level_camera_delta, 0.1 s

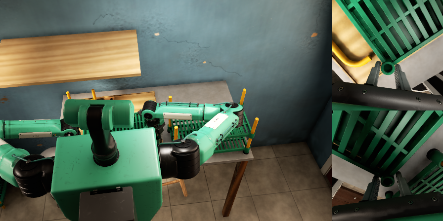R -47 1304 948, 15 98 -11, 59 0 80, 37. L -420 1304 894, 8 99 12, 80 1 -60, 31. Base. Camera 1363, 0 75 66, 100 0 0

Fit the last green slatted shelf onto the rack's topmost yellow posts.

R500500500500500500463 L500500500500500500469 B500500500
